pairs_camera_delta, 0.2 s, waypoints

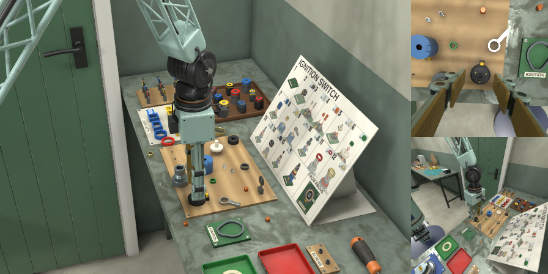R -25 120 1415, 1 83 55, 19 54 -82, 60. Base. Camera 938, -2 -83 -55

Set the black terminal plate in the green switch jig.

position x=+2 y=+21 z=+12 | base forward=+0 left=+0 turn_left=+0.0
